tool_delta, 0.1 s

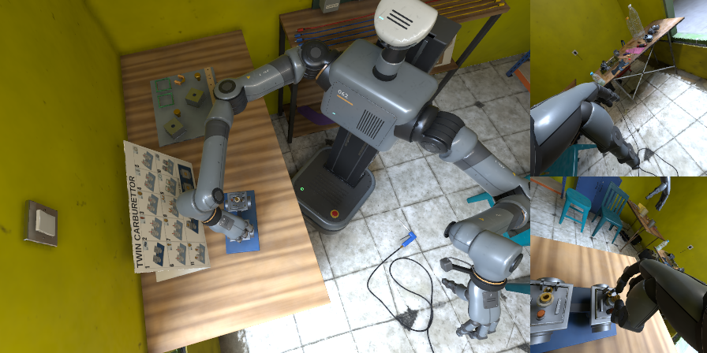R -119 947 209, 0 100 -1, 90 -1 -43, 3, tips 17 33 107, 25 60 109, 6 44 74, -13 40 67. L 460 826 -20, -1 100 0, -16 0 99, 96, tips 17 13 122, 29 -106 123, 6 -107 125, -18 -107 121. Base. Camera 1064, -3 92 39, 100 3 0

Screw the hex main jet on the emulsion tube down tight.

R500501499501500486501t500500500i500500500m500500500r500500500 L500501500 B500500500
